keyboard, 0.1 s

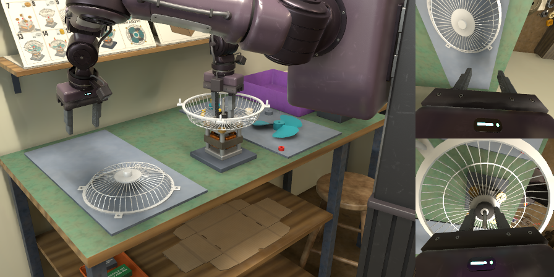R 41 437 1171, -1 100 -1, 83 0 -56, 43. L -320 392 974, -19 96 22, -75 0 -66, 60. Base. Camera 589, 0 41 91, 100 1 0

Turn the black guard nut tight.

R> e12 x10
